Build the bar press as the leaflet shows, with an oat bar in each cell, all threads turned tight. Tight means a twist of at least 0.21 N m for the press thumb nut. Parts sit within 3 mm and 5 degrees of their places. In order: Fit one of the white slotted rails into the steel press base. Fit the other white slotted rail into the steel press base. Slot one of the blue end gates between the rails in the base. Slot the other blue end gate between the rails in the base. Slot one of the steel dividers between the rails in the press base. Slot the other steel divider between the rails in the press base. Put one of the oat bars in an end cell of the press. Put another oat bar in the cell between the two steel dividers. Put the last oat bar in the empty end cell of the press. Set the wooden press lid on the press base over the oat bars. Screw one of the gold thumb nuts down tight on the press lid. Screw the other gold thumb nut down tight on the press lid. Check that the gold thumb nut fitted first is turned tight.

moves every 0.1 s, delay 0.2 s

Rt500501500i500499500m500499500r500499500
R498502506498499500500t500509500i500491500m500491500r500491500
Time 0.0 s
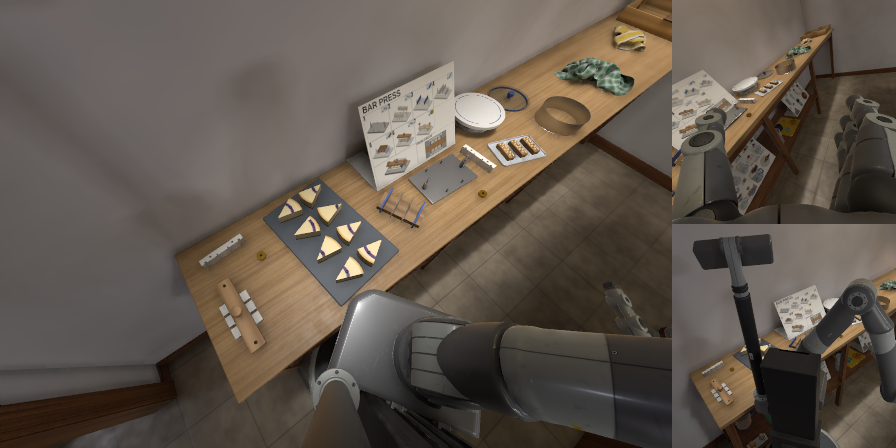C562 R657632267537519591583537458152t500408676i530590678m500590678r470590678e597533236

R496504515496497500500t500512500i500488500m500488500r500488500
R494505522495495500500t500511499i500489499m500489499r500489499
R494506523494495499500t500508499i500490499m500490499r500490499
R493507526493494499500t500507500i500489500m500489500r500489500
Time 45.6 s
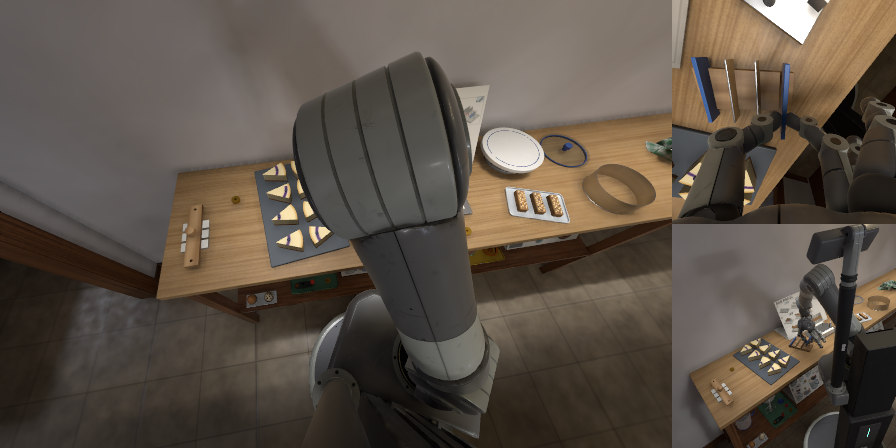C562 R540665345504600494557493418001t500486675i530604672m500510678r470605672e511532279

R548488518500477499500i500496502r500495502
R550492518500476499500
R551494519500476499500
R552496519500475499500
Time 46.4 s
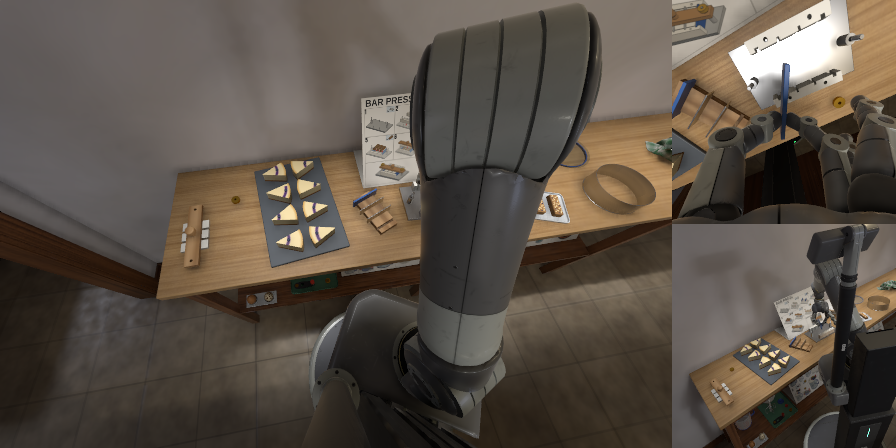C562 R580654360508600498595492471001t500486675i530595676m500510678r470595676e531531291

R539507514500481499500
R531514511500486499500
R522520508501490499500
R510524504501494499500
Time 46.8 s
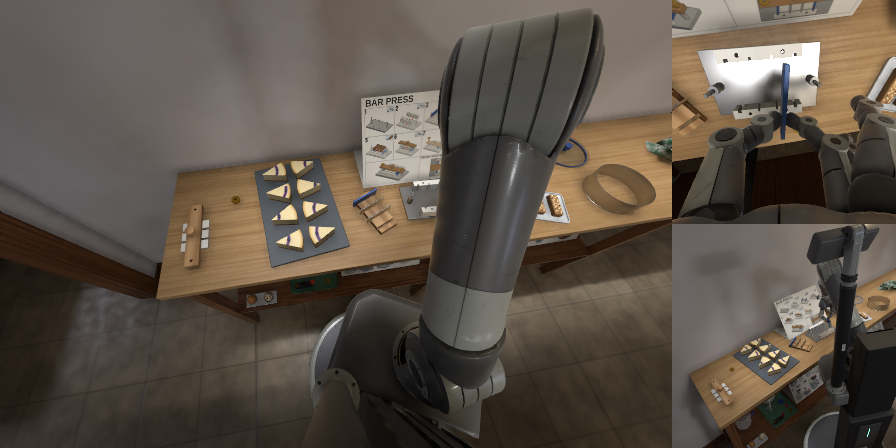C562 R599656367510599500599490502001t500486675i530595676m500510678r470595676e541535301

R502523501
R499514500
hold
hold
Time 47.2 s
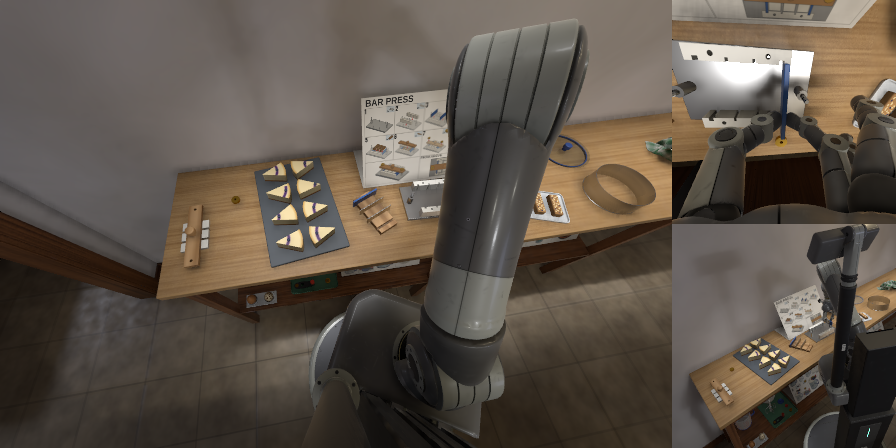C562 R606665369511599501599489512001t500486675i530595676m500510678r470595676e545540308

hold
R499501499502501501500
R499502499504501502500
R500501498505501502500
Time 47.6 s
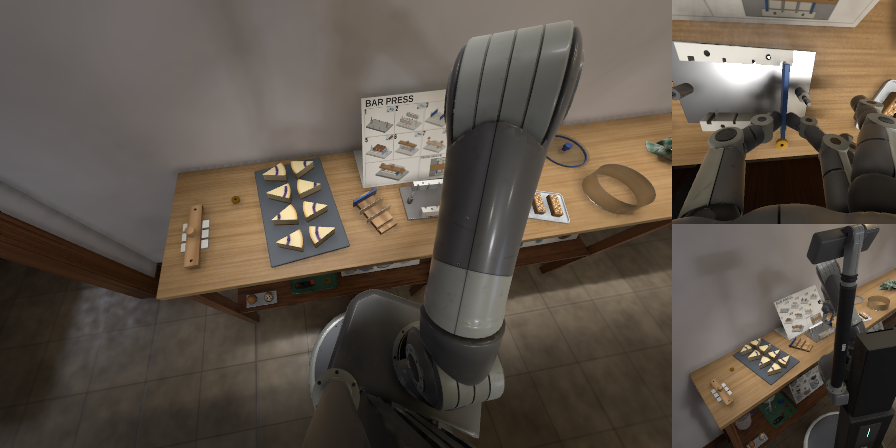C562 R605666369511599501599489512001t500486675i530595676m500510678r470595676e545540308

R500502498504501503500
R499505499503500502500
R500508499
R500506499500500500500
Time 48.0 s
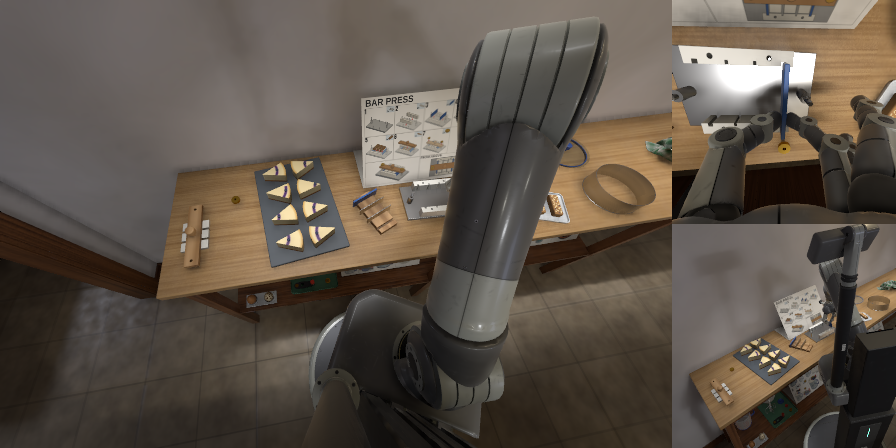C562 R605667369508599507599492510001t500486675i530595676m500510678r470595676e547538306

R500504498499500500500
R500503499497500500500
R500504501495500499500
R500506502495500499500
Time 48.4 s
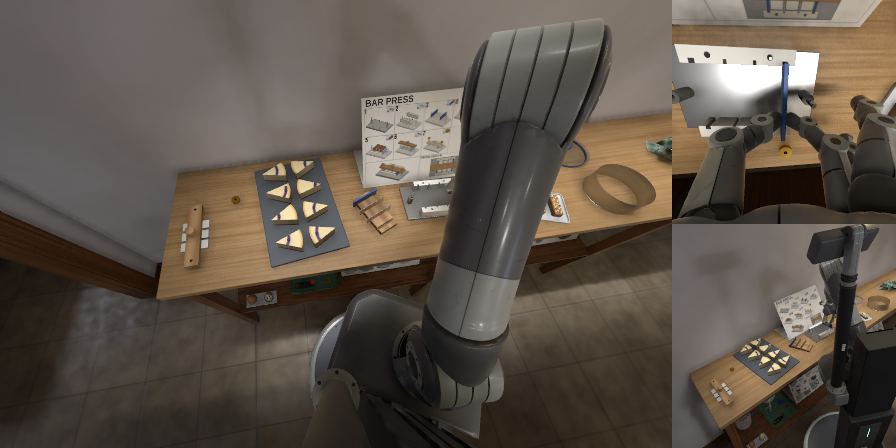C562 R605670368507599508599492510001t500486675i530595676m500510678r470595676e548539307

R500507502495500500500
R500504501497500500500
hold
hold
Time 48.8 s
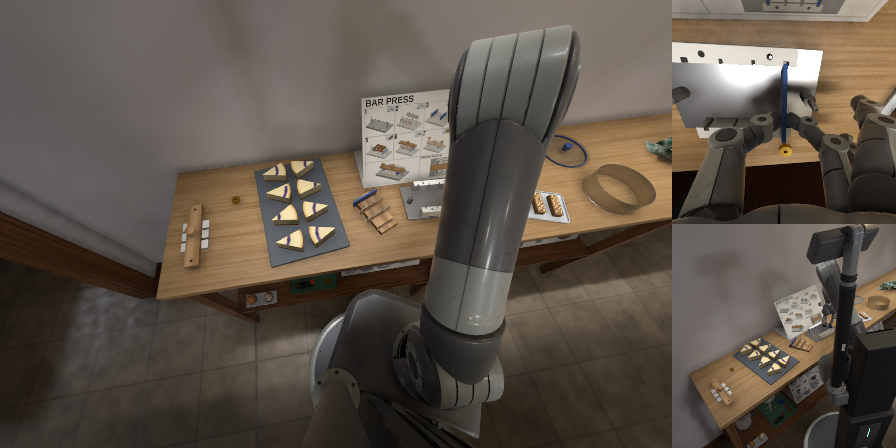C562 R605672369508600500599492511001t500486675i530595676m500510678r470595676e547542311

hold
R500492500
R500484500
R500481500
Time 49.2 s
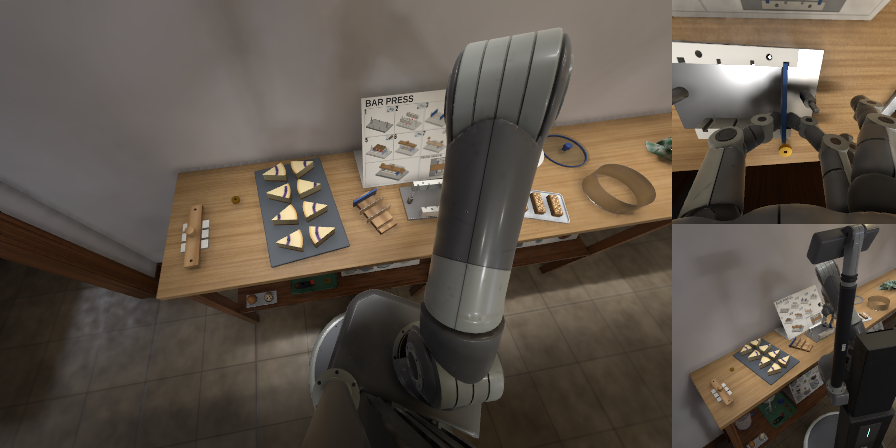C562 R605672369508600500599492511001t500486675i530595676m500510678r470595676e546543312

R500483500
R500490501
hold
R500500500
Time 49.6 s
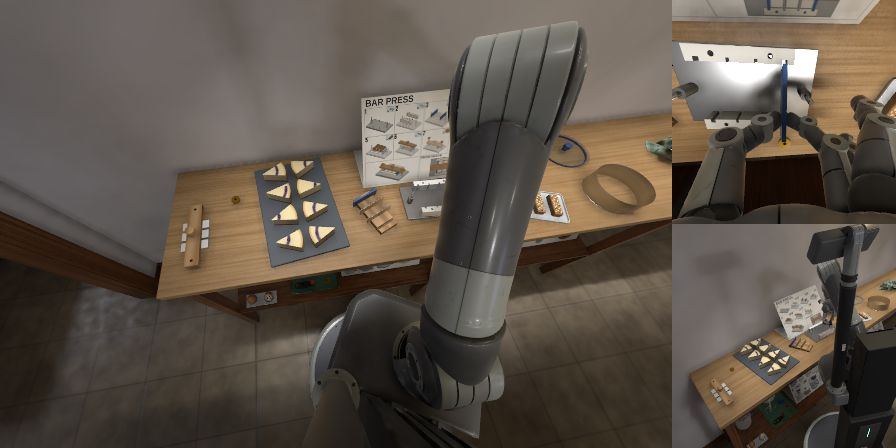C562 R605665369508600500599492511001t500486675i530595676m500510678r470595676e546540308

hold
R500500500501500500500
R499501499505500500500
R498503497510500501500
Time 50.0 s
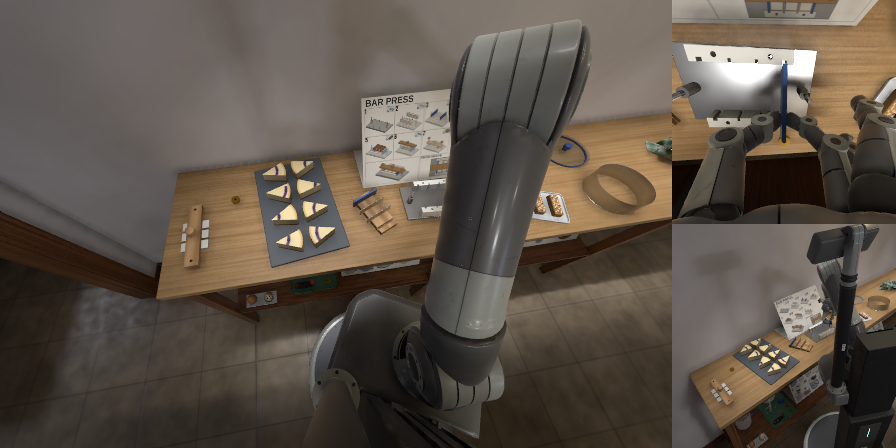C562 R605664369508600500599492511001t500486675i530595676m500510678r470595676e546540308

R497504496515500501500
R496505496518500501500
R496505496518500502500
R497505495517500502500
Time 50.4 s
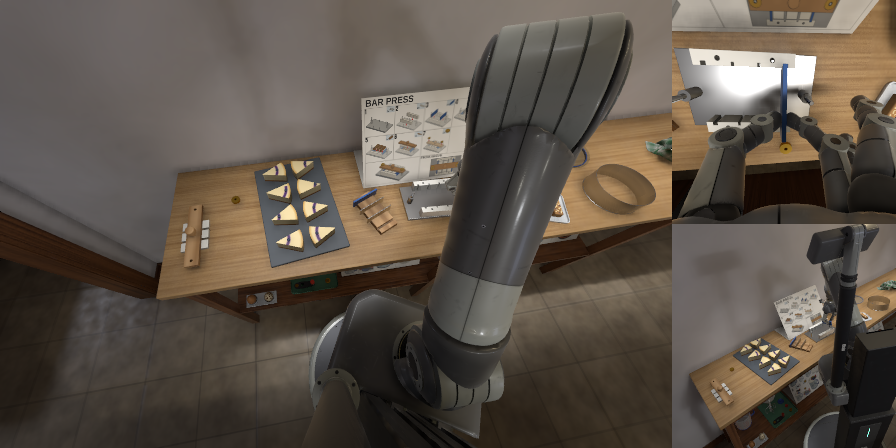C562 R604665369507599510599492510001t500486675i530595676m500510678r470595676e548535302

R498506496513500501500
R499506498507500500500
R499505501497500500500
R499503502489500499500
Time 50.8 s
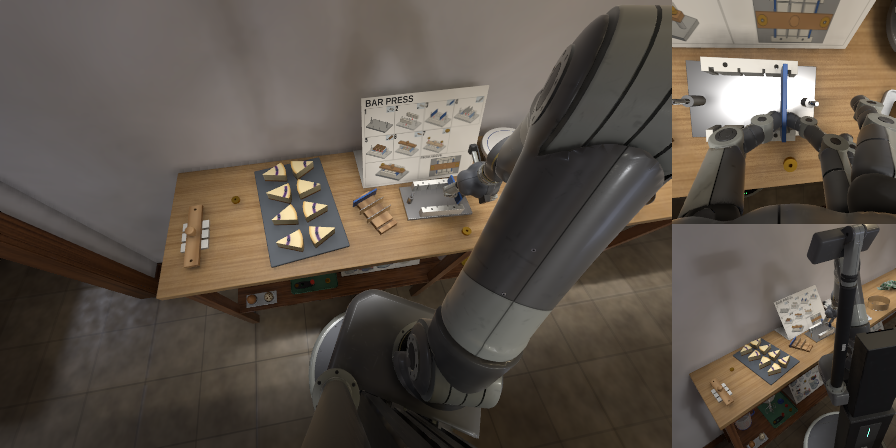C562 R602668368505593536599491508001t500486675i530595676m500510678r470595676e558530292

R499502503483500498500
R500500504480500497500
R501499504481500497500e472522532
R501499502485500498500
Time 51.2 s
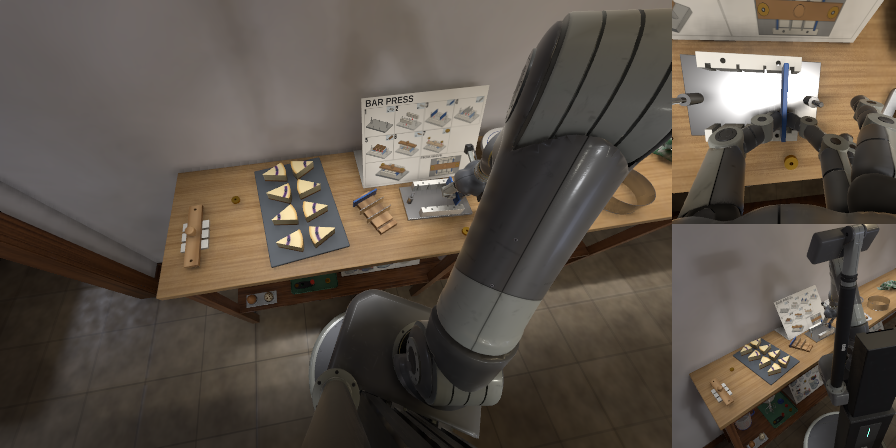C562 R602670368506597524599491509001t500486675i530595676m500510678r470595676e552533298

R502496501491500499500
R505492501496500499500
R506490500
R505490500499500500500
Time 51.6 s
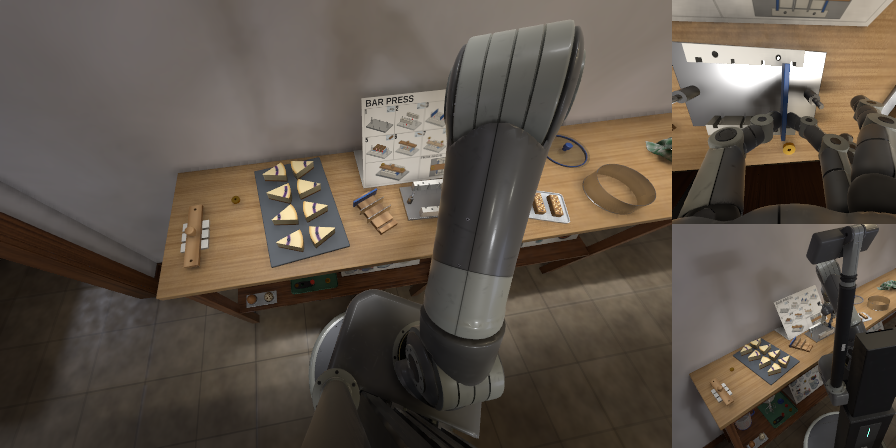C562 R603669368509600503599491511001t500486675i530595676m500510678r470595676e544540308

R503494500
R502498501
hold
hold
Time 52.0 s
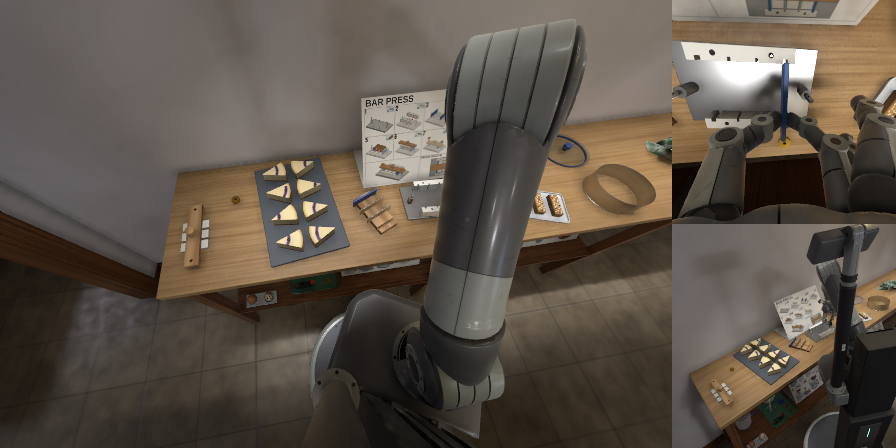C562 R605665369509600501599491511001t500486675i530595676m500510678r470595676e544540307

R500500499503500500500
R500501499506500500500
R500501498508500500500
R500500499508500501500
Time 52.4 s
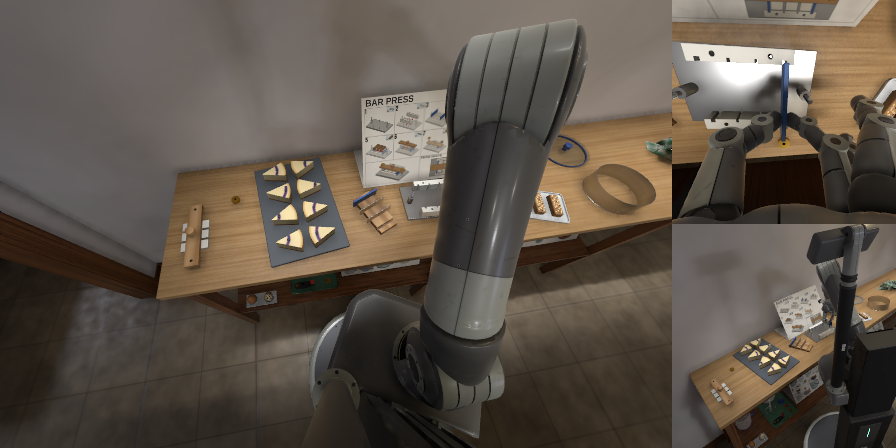C562 R605665369509600503599490511001t500486675i530595676m500510678r470595676e545539307

R500501499507500501500
R500501499507500500500
hold
R500499499
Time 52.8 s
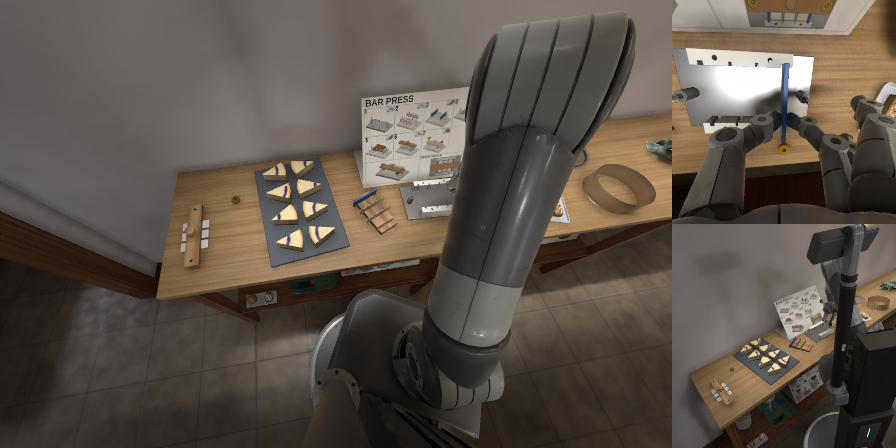C562 R605666369508599514599490510001t500486675i530595676m500510678r470595676e547536302

hold
hold
R500501499503500501500
R500502498506499501500
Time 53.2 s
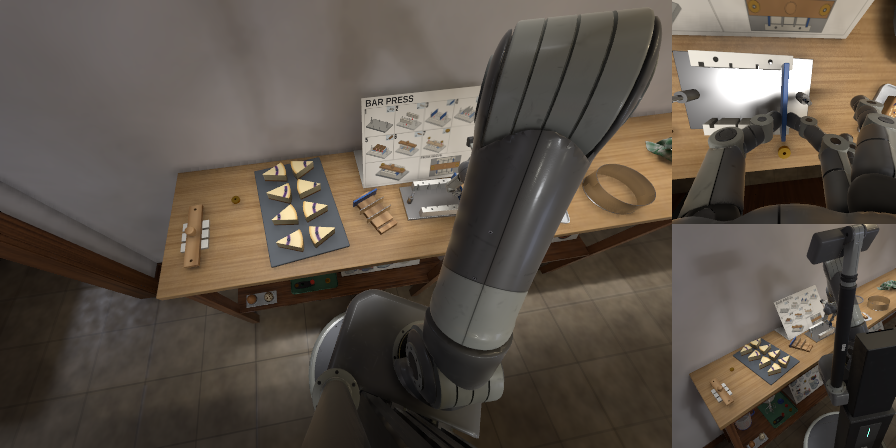C562 R605666368509598517599489510001t500486675i530595676m500510678r470595676e548534300

R501502497506499501500
R501502498506500500500
R500505500504500500500
R500508499
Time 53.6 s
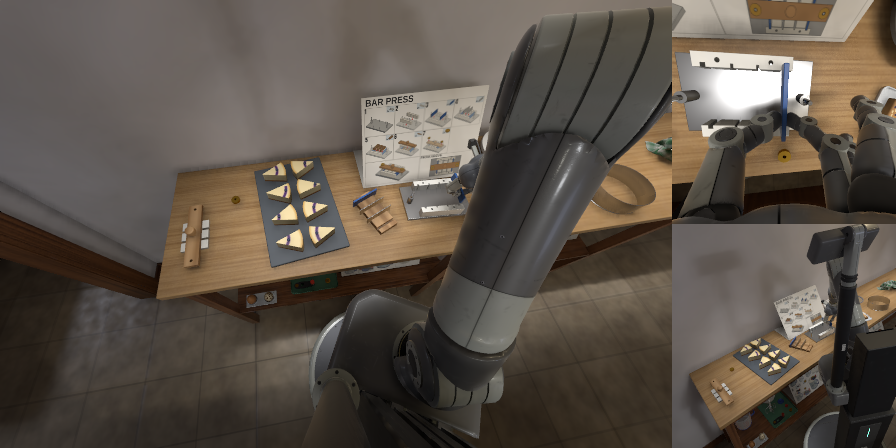C562 R605666368507597524599490510001t500486675i530595676m500510678r470595676e551533297

R501506499
R500503499499500500500
R499503499497500500500
R499504501495500499500
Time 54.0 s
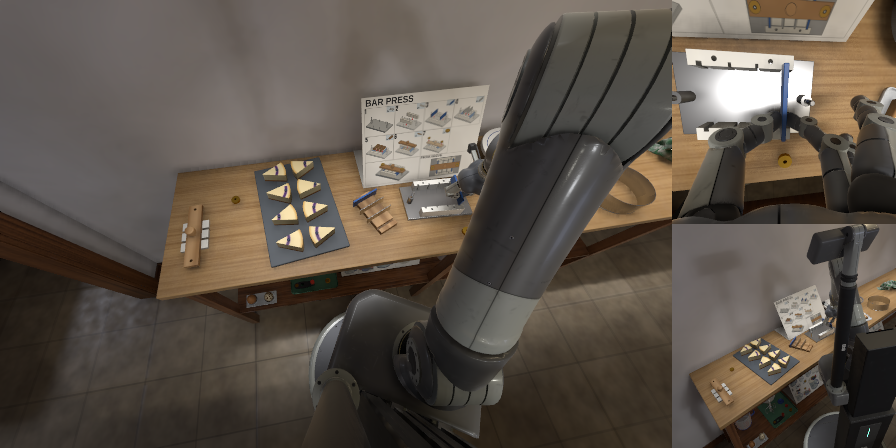C562 R605669368507596527599490510001t500486675i530595676m500510678r470595676e553533297

R500505502494500499500
R500506501495500499500
R500504501
hold
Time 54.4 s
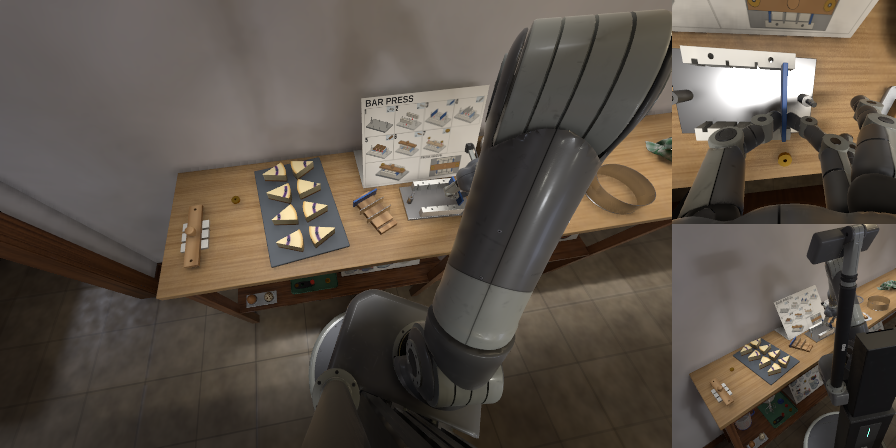C562 R605671368508598521599489510001t500486675i530595676m500510678r470595676e551535301

hold
R500493500
R500487501
R499484501
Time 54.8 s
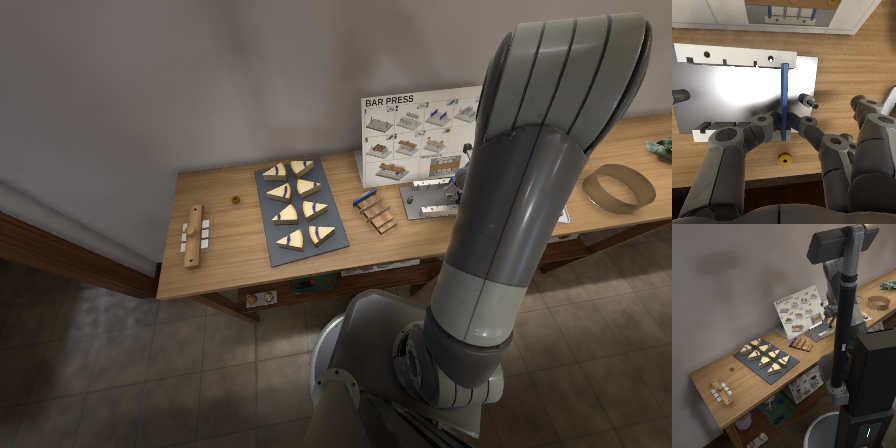C562 R605672368509598519599489510001t500486675i530595676m500510678r470595676e550536303

R500486501
R501492500
hold
hold
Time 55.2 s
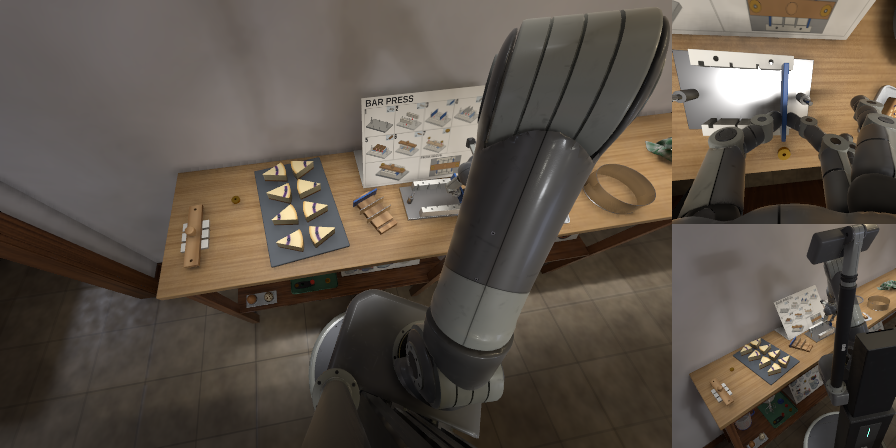C562 R605666368509598519599489510001t500486675i530595676m500510678r470595676e549534299

hold
R499503500503500501500
R499506500506500501500
R500506499507500500500
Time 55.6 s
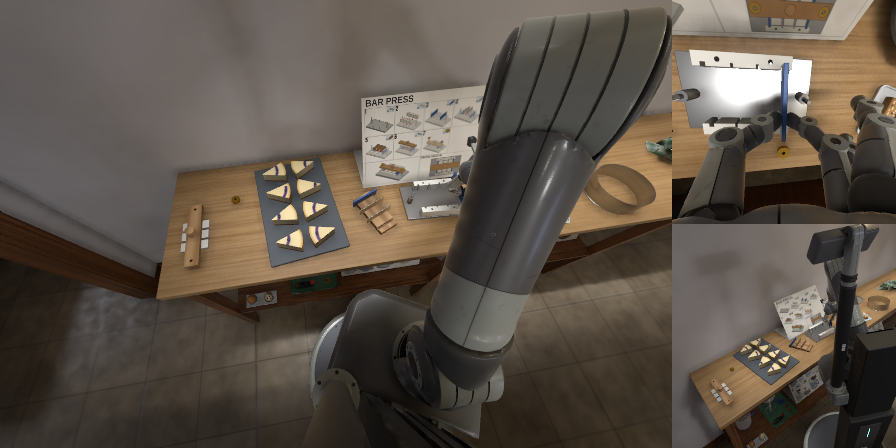C562 R605665368509598519599489510001t500486675i530595676m500510678r470595676e549534299

R500506498506499500500
R500507499504500500500
R501508499
R500506498
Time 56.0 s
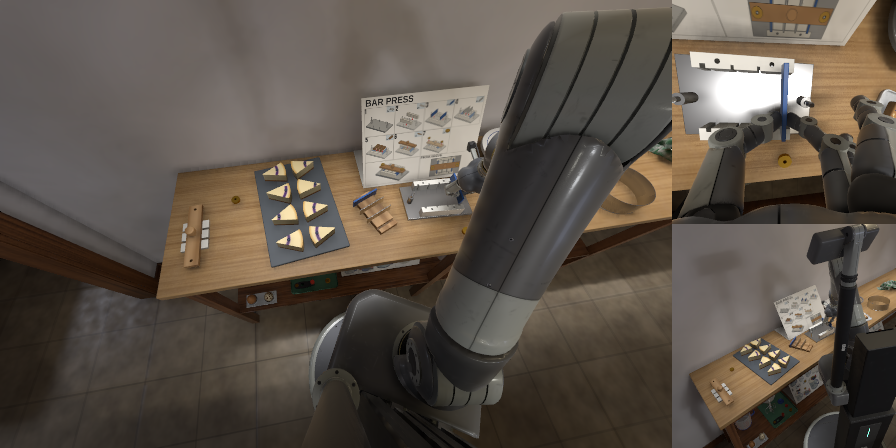C562 R605668368508596528599489510001t500486675i530595676m500510678r470595676e553532297

R500504496
R500505496497500500500
R500505499494499499500
R499506502494500499500
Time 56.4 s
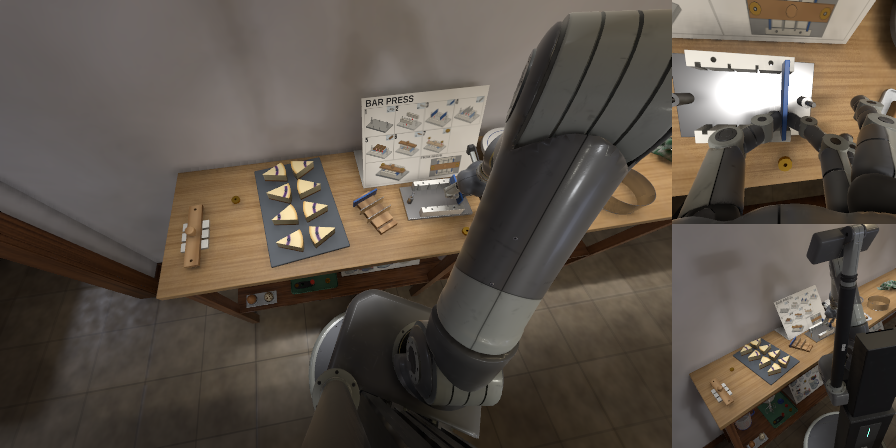C562 R605670368508596528599489509001t500486675i530595676m500510678r470595676e554532297

R500506502495500499500
hold
R500501500499500500500
hold
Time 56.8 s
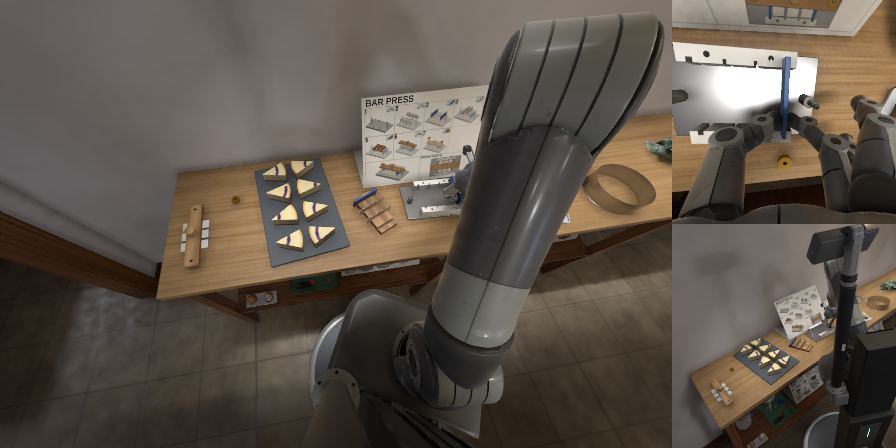C562 R605673368509597521599488511001t500486675i530595676m500510678r470595676e551535302

hold
R500499500501501500500
R501498500502501501500
R501498499
hold
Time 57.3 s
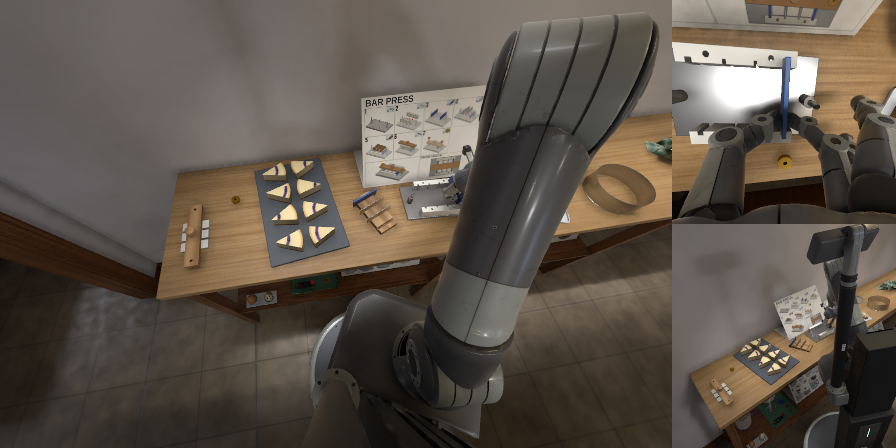C562 R605673368509597521599488510001t500486675i530595676m500510678r470595676e551536302

R500499498
R500499497499500500500
R500499496
R500500496499501500500
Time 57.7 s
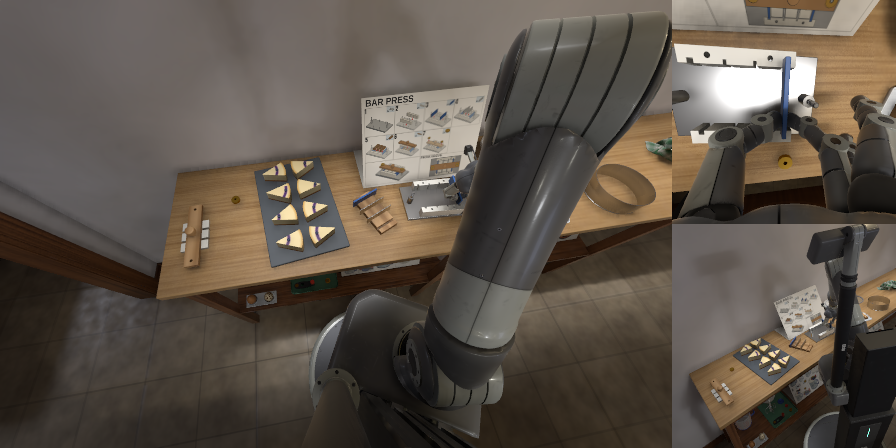C562 R605672368509597522599489510001t500486675i530595676m500510678r470595676e552535301

hold
R500501497499500500500
hold
hold
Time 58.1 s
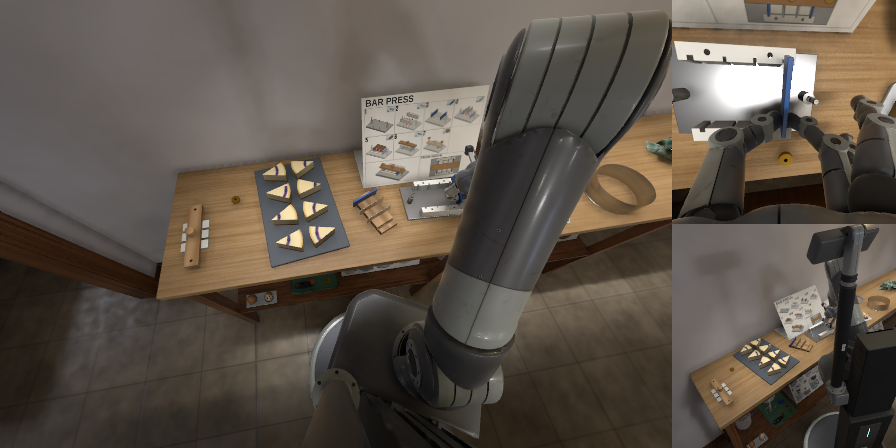C562 R605672367509597521599489509001t500486675i530595676m500510678r470595676e551535301

R500496500498500500500
R500493500496500499500
R500494501493500499500
R499497502490499499500
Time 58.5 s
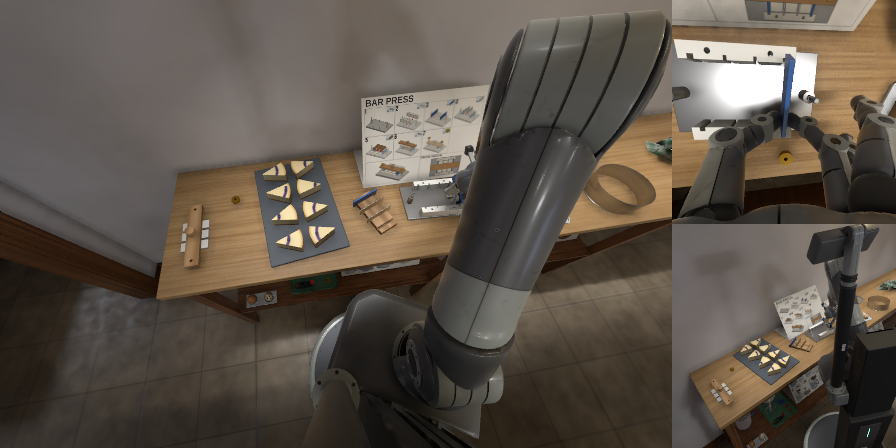C562 R605671366509598520599489510001t500486675i530595676m500510678r470595676e550535301

R500499503490499499500
R500500503491500500500
R500500502491500500500
R501500502491499499500
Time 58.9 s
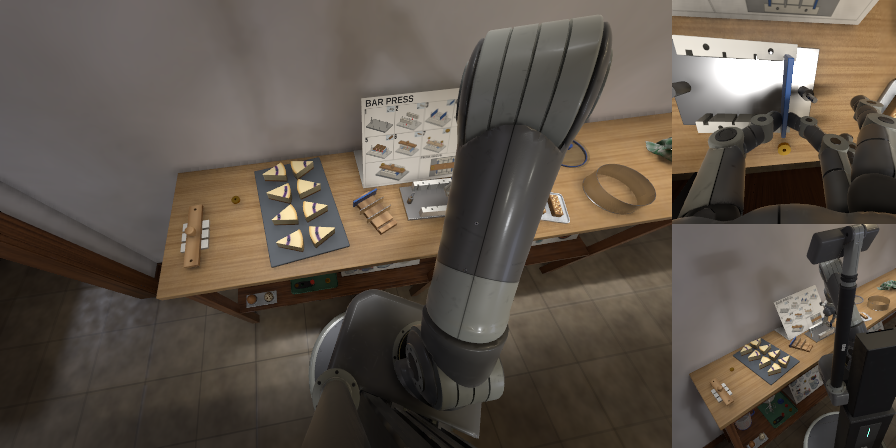C562 R605669367510599507599489512001t500486675i530595676m500510678r470595676e546538305

hold
R500500500498500500500
hold
hold
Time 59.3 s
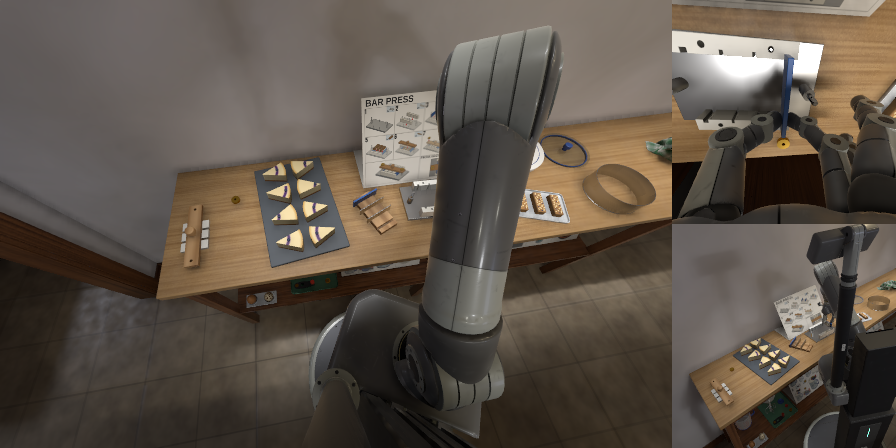C562 R605669367511599496599490514001t500486675i530595676m500510678r470595676e544543311

R500501501
R500502500501501500500
R500503500
R500503499501501500500
